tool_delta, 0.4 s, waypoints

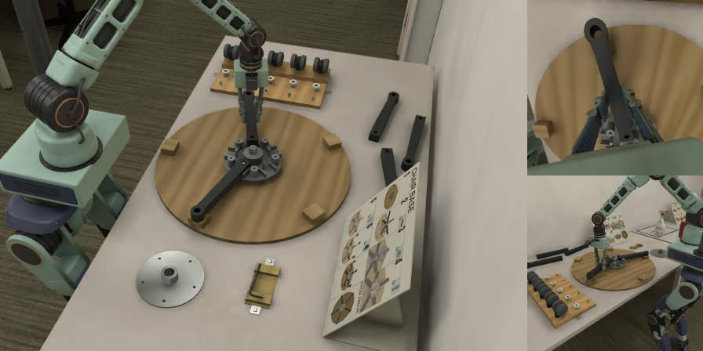R -25 1052 1336, -1 100 0, 100 1 7, 28. Base. Camera 1116, 1 70 71, 100 -1 0

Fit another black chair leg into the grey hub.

R500501515500500501488 B500500500
